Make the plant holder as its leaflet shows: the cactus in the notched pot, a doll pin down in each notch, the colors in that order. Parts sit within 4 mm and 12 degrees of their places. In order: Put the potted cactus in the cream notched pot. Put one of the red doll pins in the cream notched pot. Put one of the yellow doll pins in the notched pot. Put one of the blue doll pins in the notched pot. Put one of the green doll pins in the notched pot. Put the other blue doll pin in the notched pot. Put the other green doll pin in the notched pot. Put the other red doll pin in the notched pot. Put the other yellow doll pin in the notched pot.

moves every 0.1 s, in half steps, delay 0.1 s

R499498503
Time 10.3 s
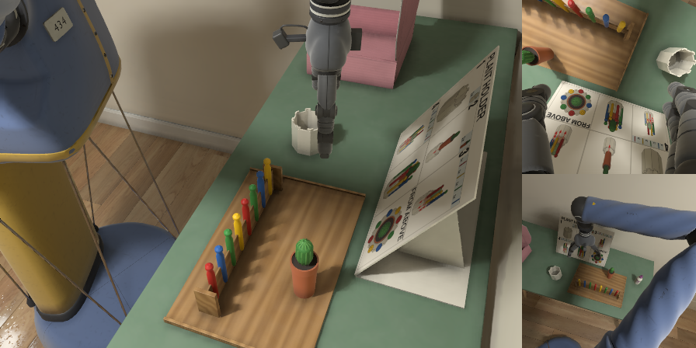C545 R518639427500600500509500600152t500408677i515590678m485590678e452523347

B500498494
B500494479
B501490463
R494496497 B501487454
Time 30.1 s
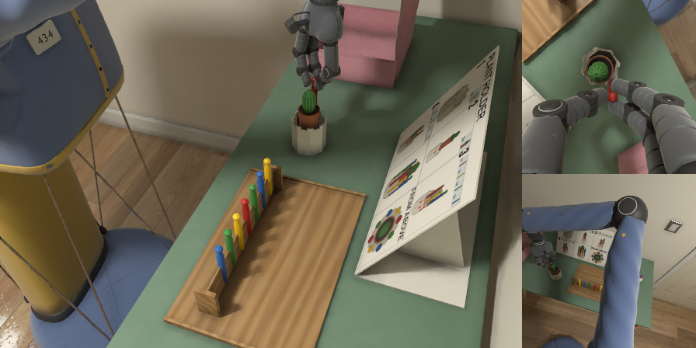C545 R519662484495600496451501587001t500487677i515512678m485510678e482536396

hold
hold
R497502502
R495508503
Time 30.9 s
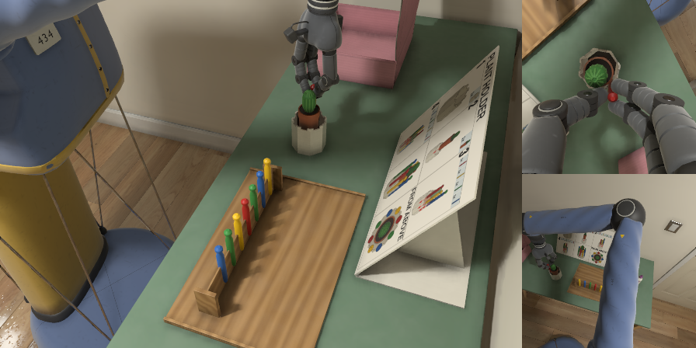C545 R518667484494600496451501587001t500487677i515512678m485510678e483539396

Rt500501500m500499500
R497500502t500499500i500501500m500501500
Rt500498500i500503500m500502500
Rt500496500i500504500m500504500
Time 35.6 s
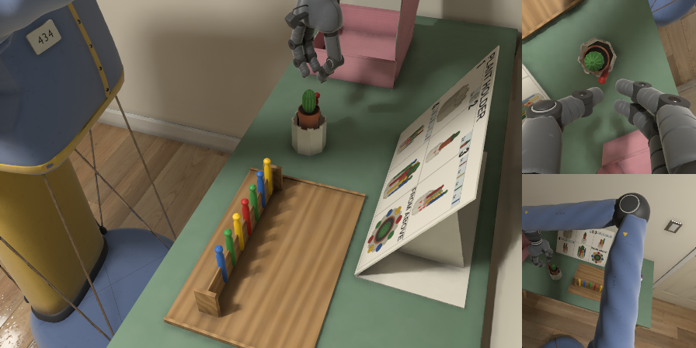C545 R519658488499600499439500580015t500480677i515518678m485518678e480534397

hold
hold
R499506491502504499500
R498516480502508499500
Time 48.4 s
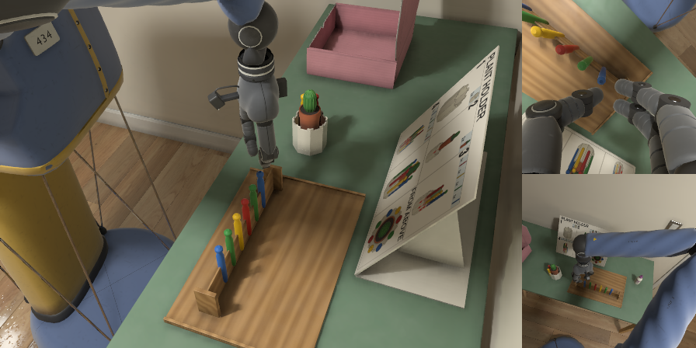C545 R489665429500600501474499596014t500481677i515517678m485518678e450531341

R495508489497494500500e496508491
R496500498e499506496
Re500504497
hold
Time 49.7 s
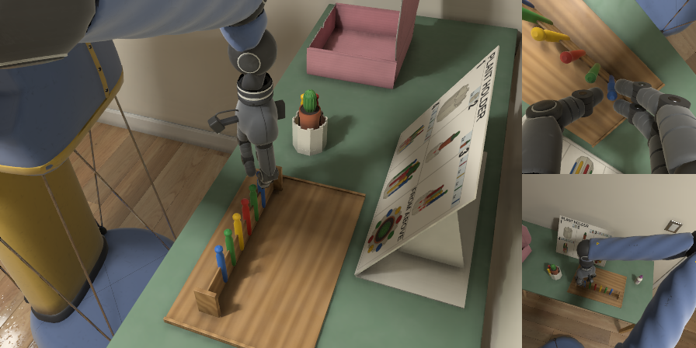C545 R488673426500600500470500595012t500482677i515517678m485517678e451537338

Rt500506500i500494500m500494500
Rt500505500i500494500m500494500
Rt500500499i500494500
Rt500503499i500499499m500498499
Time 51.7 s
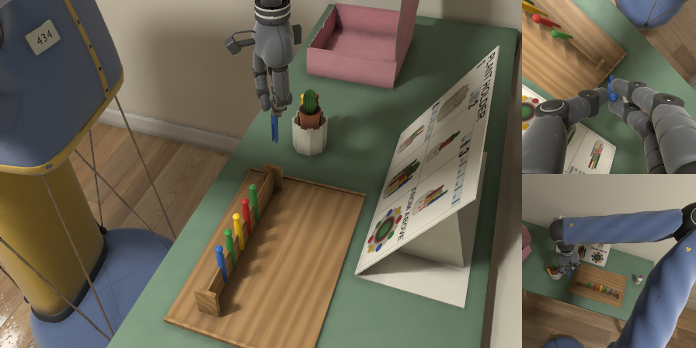C545 R497650452499600499473501596000t500488677i515512678m485510679e458521362

R535500608502504499500e548510586
R526502585e537512567
R516512557e530518542
R509526533e525524524
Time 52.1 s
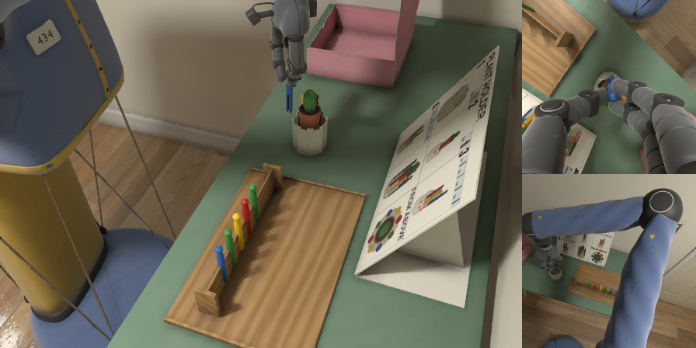C545 R505651476499600499475501597000t500488677i515512678m485510679e469522383

R503526515e516520508
R499520506
hold
hold
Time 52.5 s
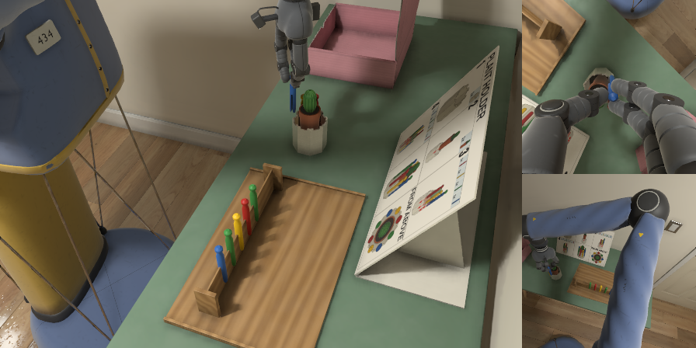C545 R507656480499600500475500597000t500488677i515512678m485510679e473526387

hold
R501500502500502497500
R503504500
R504506499500500497500
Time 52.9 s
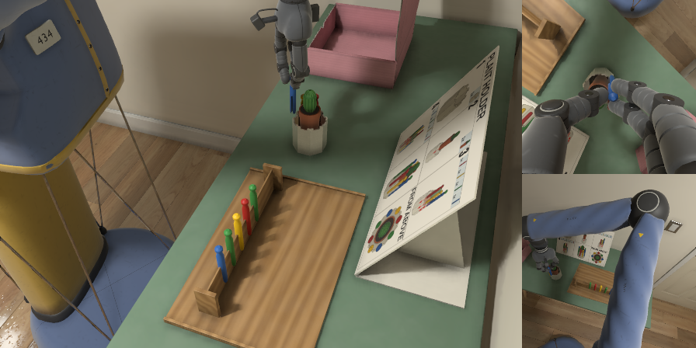C545 R507657480500600500475500597000t500488677i515512678m485510679e473526387

R504506502502500496500
R500508503500500497500
R498508501
R500508503
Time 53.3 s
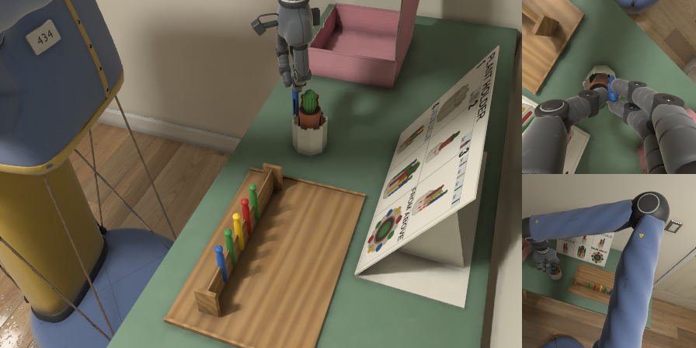C545 R508659480502600501476500597000t500488677i515512678m485510679e474528386

R500508503
R498508504
R497510502
R498508501
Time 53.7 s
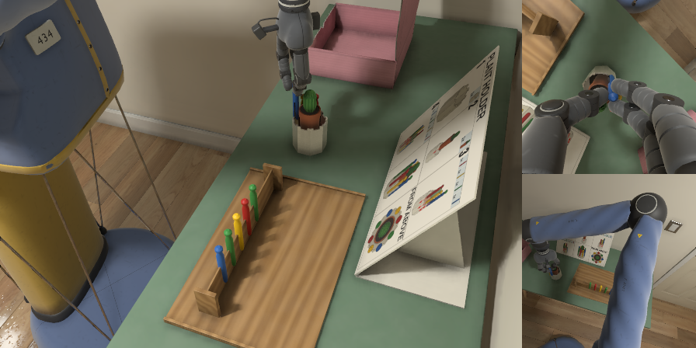C545 R508661480502600500476500597000t500488677i515512678m485510679e475529386

hold
hold
hold
R497502502
R497506502
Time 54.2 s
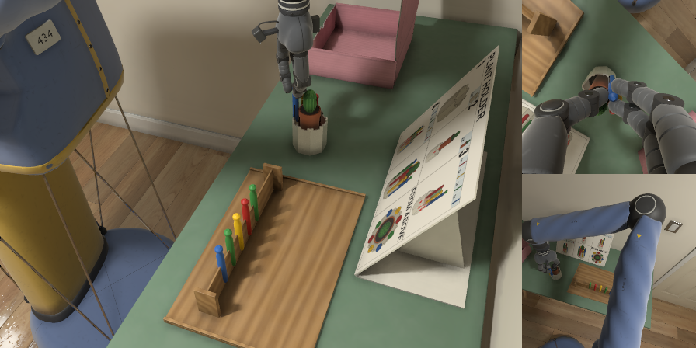C545 R508662479502600500476500597000t500488677i515512678m485510679e475530386

R497514502
R498518501
R500514503
R500508503t500502499
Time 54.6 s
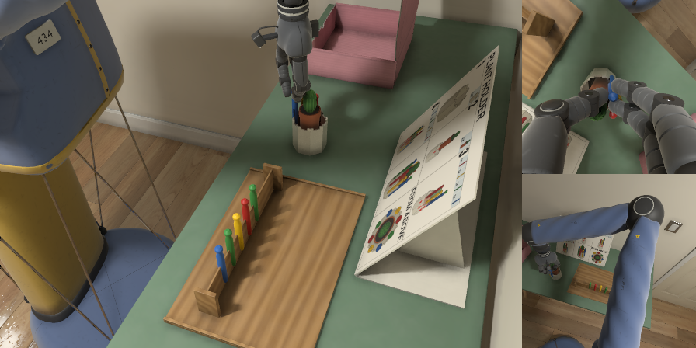C545 R507665479502600500476500597000t500488677i515512678m485510679e477532386

R497504502t500500499i500500499m500500499
Rt500495499i500503499m500504499
Rt500493500i500505500m500507500
Ri500505500m500507500
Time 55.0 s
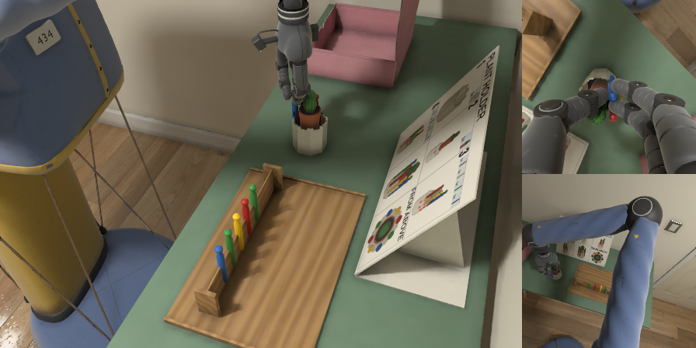C545 R508667479502600500476500597002t500487676i515513678m485511678e477533387

Ri500505500m500506500
Ri500502500m500503500
Rm500501500
R500496503m500499500
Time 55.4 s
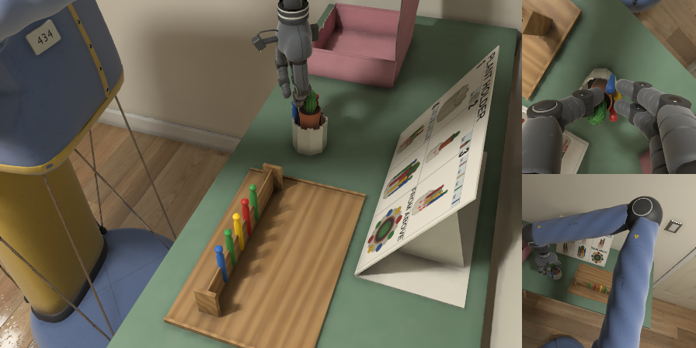C545 R508667479502600500476500597014t500481677i515518678m485519678e477533387

R500484503
R498474501e489482498
R494468492
R491466480
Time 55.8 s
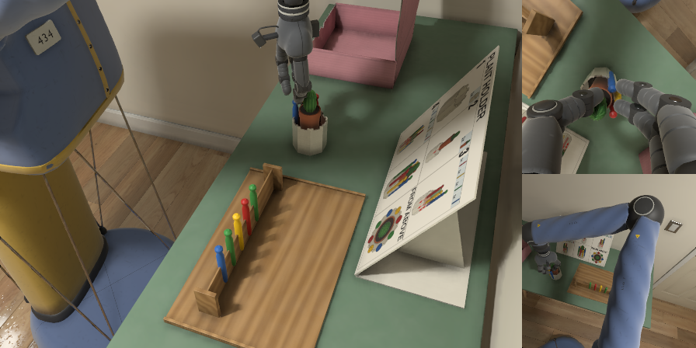C545 R508665479502600501476500597014t500481677i515518678m485518678e476531386

R483478458500498500500
R474492435
R466498411500498503500e461496417
R460498391500496503500e447492405
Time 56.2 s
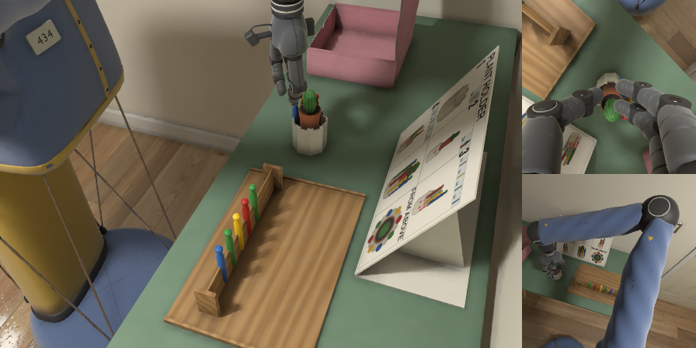C545 R504660470503600501475500597014t500481677i515518678m485518678e470528376

R456496382498496501500e438498395
R455498380e433504395
R454500383497498502500e431508395
R458506388498496504500e430512405
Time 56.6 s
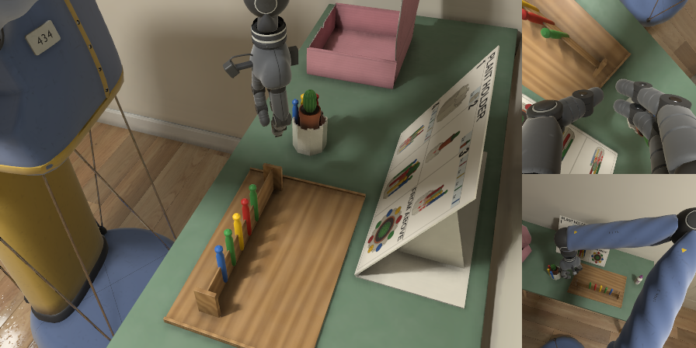C545 R494660444502600501473500596014t500481677i515518678m485518678e456527353

R462520402e441520419
R469530421e457528435
R479528446497498502500
R488518469
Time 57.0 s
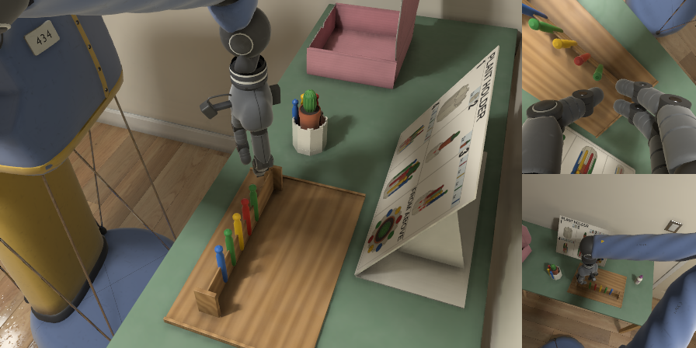C545 R487663424501600501471499596014t500481677i515518678m485518678e443531335

R493508490
R496500501
hold
hold
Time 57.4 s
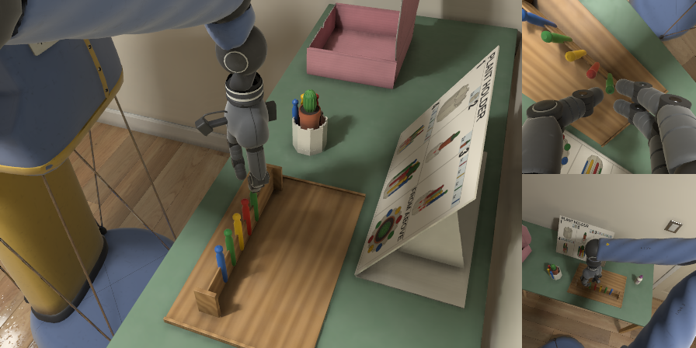C545 R484667417500600500470500595014t500481677i515518678m485518678e441533332

R502504499
R503510498
R501520502
R500526503
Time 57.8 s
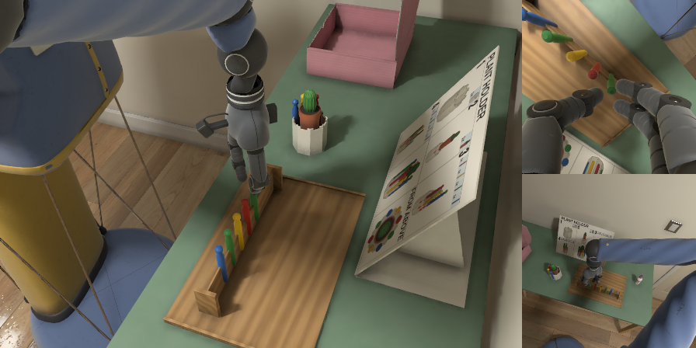C545 R485668417499600500470500595014t500481677i515518678m485518678e442534331

R500522503
R498514501t500505499i500496500m500496500
Rt500506499m500495500
Ri500495500m500495500
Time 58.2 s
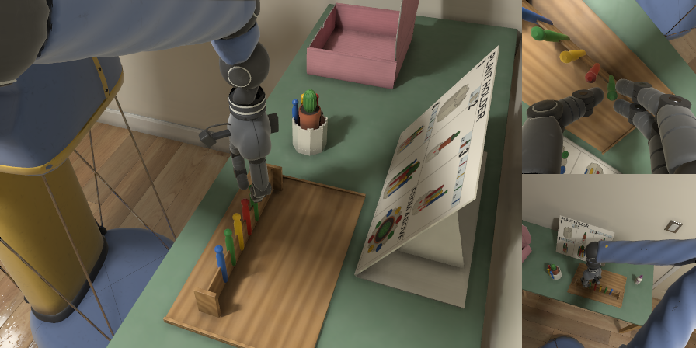C545 R485673417499600500470500595012t500482677i515518678m485517678e444537331

Rt500504500i500495500m500495500
Rt500504500i500495500m500495500
Rt500499500i500495500m500498500
Ri500495500m500501500
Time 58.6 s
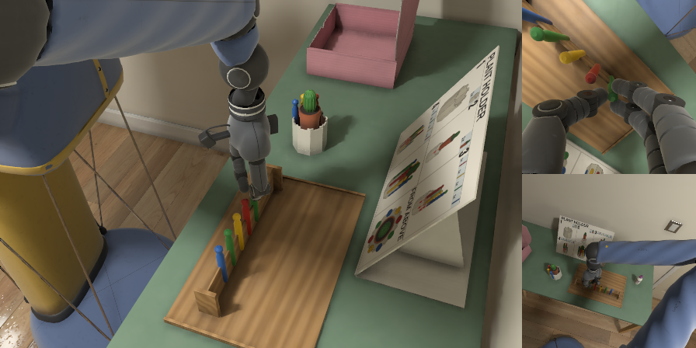C545 R485673417500600500470500595002t500488677i515512678m485511678e444538331

Rt500502499i500499499m500498499
R498496504
R498484504e490490497
R498466501e480478497
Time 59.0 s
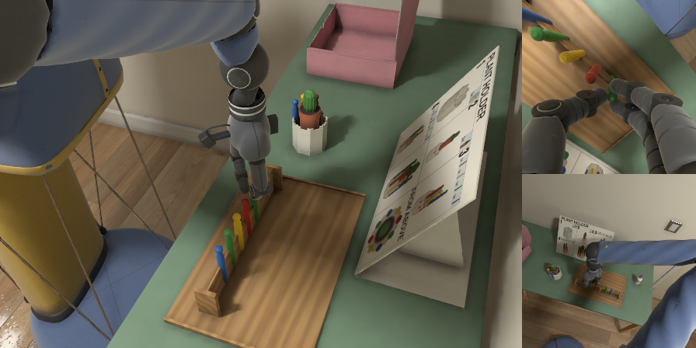C545 R485673417500600500470500595002t500486676i515510678m485511678e444538331

R498440501e471470494
R499418506e462458495
R503416515500496500500e467454506
R507426527500490500500e484460519
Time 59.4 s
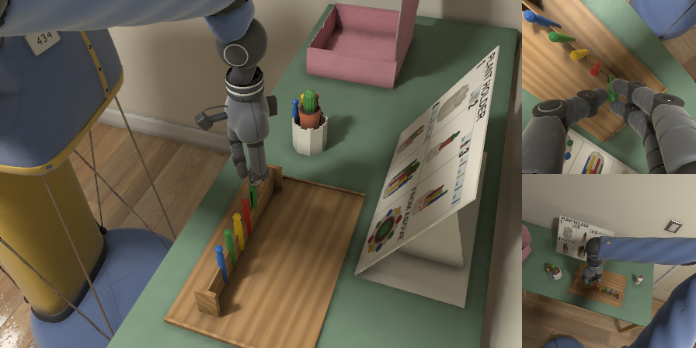C545 R485661417500600500470500595001t500487676i515512678m485511678e438530331

R519452551500482500500e515472536
R530476577500474500500e547480560
R539492604498464501500e572486584
R545496623500456500500e579490598
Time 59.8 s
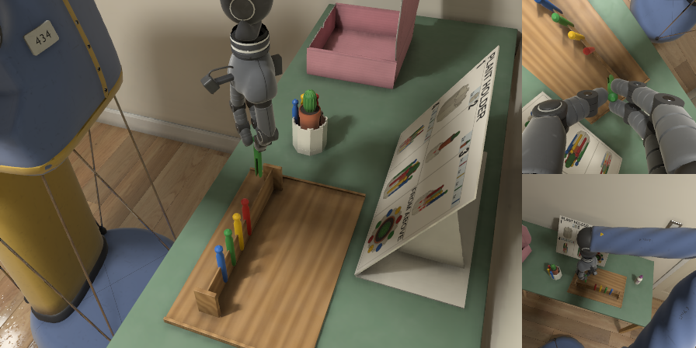C545 R489650427500600500457500590001t500487676i515512678m485511678e441522341

R546498627500454500500e575492603
R546498627502454499500e571496607
R541500618502456499500e558500599
R537498604502462499500e547502587
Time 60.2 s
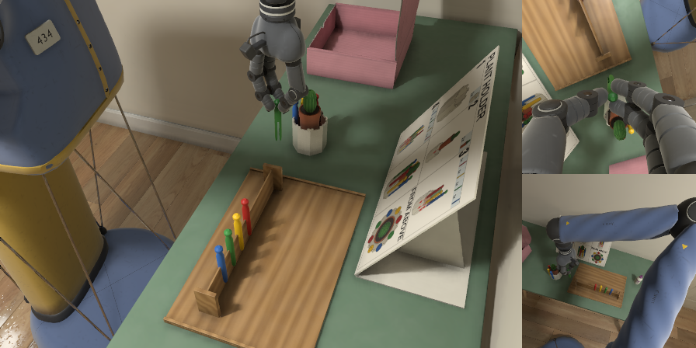C545 R498650451499600499432500574001t500488676i515512678m485511678e459519366

R528498578502472499500e532504563
R518502553502482499500e522504541
R508514526502490499500
R501524509
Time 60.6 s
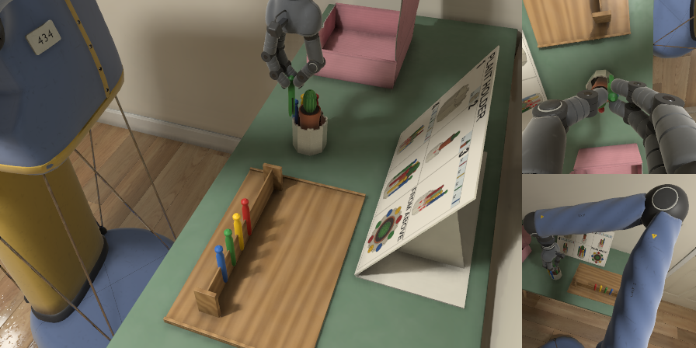C545 R506650471499600499416500554001t500488676i515512678m485511678e466518383

R500526503
R500520503
R498510504
hold
